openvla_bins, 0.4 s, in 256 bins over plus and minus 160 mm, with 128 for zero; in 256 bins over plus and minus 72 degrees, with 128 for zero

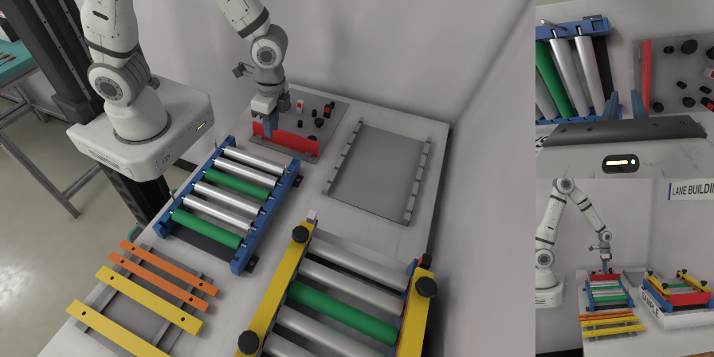R 9 -130 796, 3 63 77, 46 -69 55, 22. Base. Camera 1501, -3 -63 -78

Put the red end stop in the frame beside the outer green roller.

144 117 153 128 128 128 51 128 128 128
